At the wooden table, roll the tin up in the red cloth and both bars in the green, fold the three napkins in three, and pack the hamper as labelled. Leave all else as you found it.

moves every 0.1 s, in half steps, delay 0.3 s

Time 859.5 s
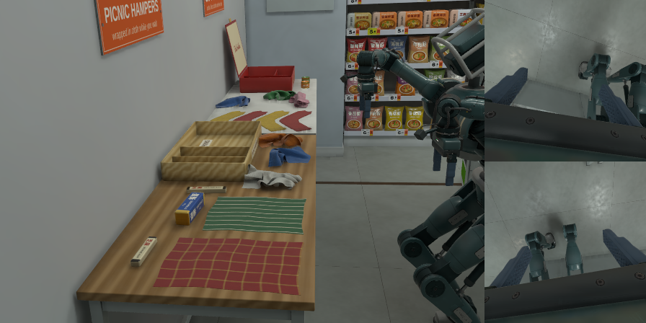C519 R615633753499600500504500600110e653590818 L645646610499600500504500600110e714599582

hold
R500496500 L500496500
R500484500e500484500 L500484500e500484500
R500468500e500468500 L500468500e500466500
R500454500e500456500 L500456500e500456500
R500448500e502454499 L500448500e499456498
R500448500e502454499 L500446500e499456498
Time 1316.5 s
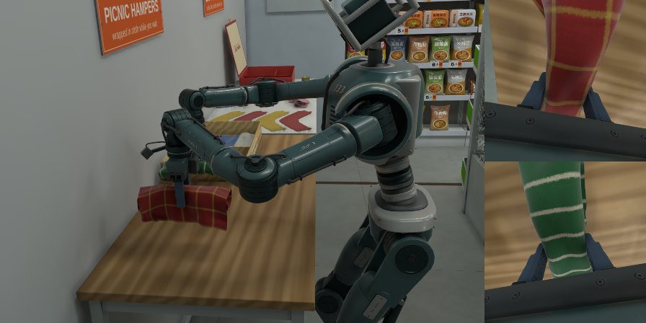C519 R459638627500600500512500599054e516591677 L457637560500600500512500599049e506601508

B501492500
B501493500
B500494500
B500496500
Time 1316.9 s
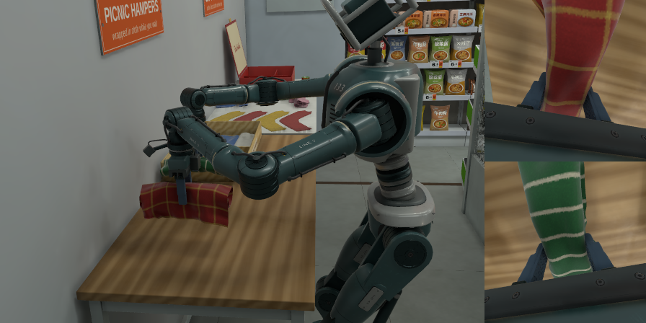C519 R459638631500600500512500599054e516591681 L457637564500600500512500599049e507601512

B500497500
hold
hold
B500498500
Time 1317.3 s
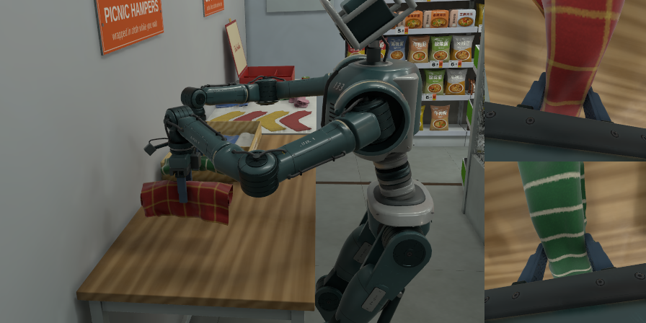C519 R460638633500600500512501599054e517591683 L458637567500600500512500599049e507601514

B500496500
B500494500
B501492500
B501491500
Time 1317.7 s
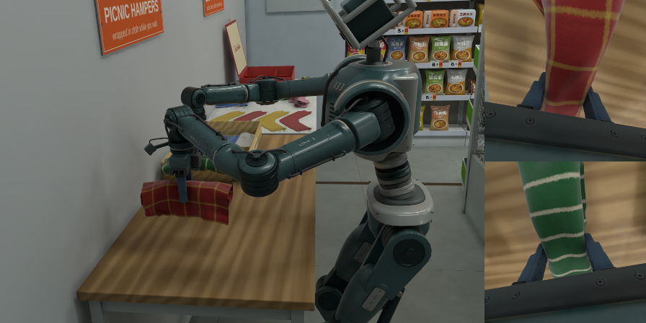C519 R460638633500600500512500599054e517591684 L458637567500600500512500599049e507601515

B501490500
B500490500
B500490500
B500490500
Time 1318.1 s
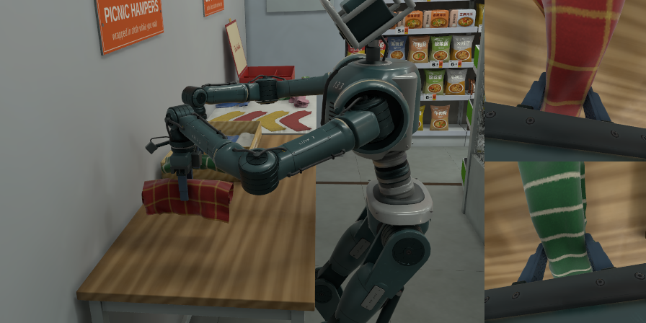C519 R460638637500600500512500599054e517591687 L458637571500600500512500599049e507601518

B501490500
B501490501
B501491500
B500491500
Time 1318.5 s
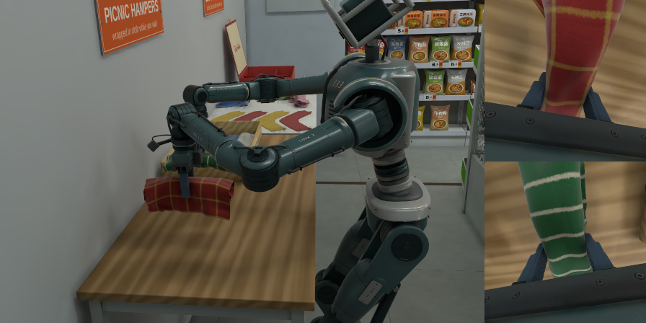C519 R460638641500600500512500599054e517591692 L458637575500600500512500599049e508601522

B500493500
B500494500
B500496500
hold
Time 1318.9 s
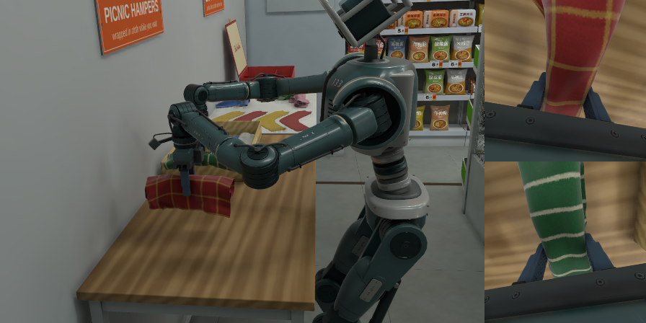C519 R461638645500600500512500599054e518591695 L458637579500600500512500599049e508601526

hold
B501499500
B501497500
B500495500
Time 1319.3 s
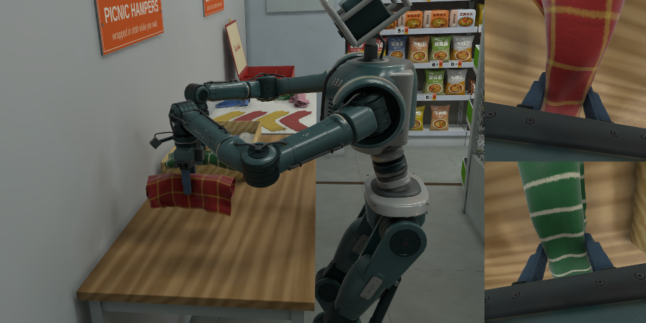C519 R461638646500600500512500599054e518591696 L459637580500600500512500599049e508601527

B500494500
L502498499 B500493500
B501491500
B501490500
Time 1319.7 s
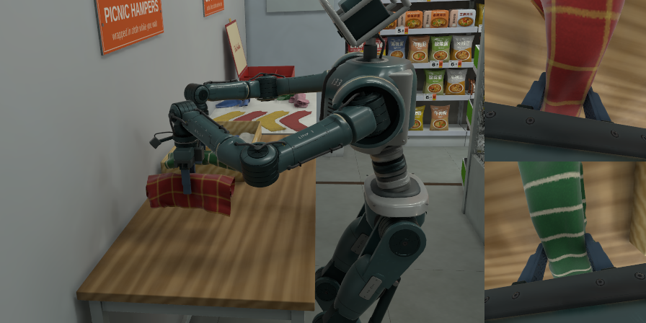C519 R461638648500600500512500599054e518591698 L459637581500600500512500599049e508601529

B501490500
B500490500
B500489500
B500489500
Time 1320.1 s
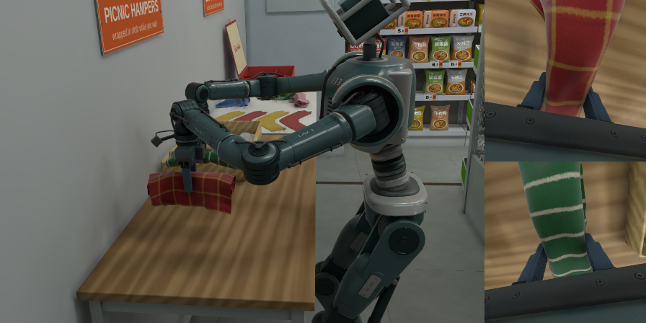C519 R461638651500600500512500599054e518591702 L459637585500600500512500599049e508601532

B501490500
B501491500
B501492500
B500494500
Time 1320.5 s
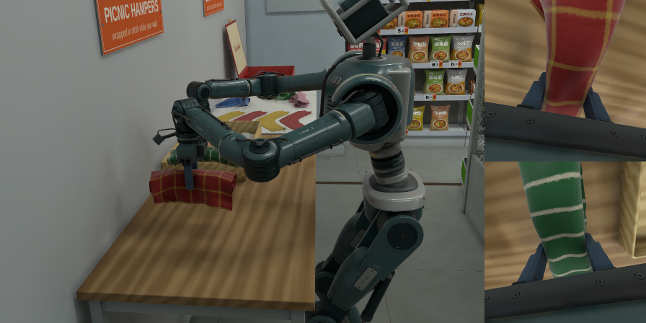C519 R461638656500600500512500599054e518591706 L459637590500600500512500599049e509601537

B500495500
B500496501
hold
hold
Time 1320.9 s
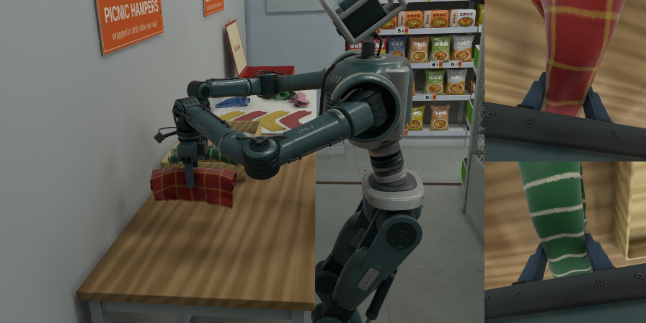C519 R462638659500600500512501599054e519591709 L460637593500600500512500599049e509601540

B500499499
B500497500
B500495500
B501493500
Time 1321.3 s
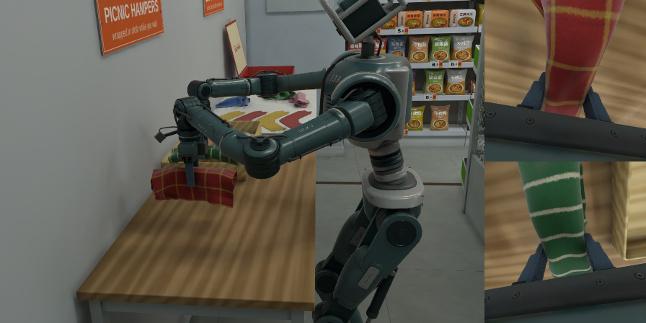C519 R462638659500600500511500599054e518591710 L460637593500600500512500599049e509601540

B501492500
B501491500
B500491500
B500490500
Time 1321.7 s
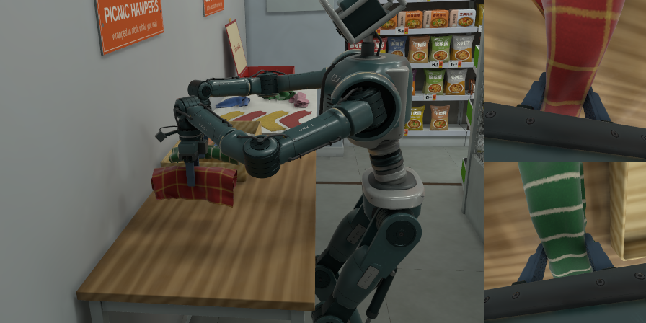C519 R462638662500600500511500599054e519591712 L460637595500600500512500599049e509601543

B500490500
B501489500
B501490500
B501490500
